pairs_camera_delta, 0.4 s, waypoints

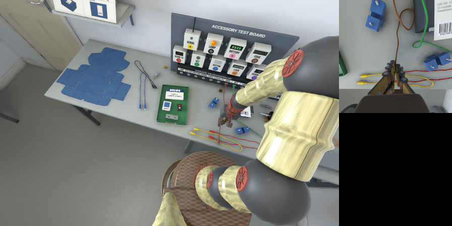R 321 60 904, 0 42 91, 97 23 -11, 3. Base. Camera 914, 0 -43 -90

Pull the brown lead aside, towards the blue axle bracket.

position x=-25 y=-44 z=-60 rotation rx=-0.7 ry=+9.2 rz=+19.7 grip=-3 | base forward=+0 left=+0 turn_left=+0.0
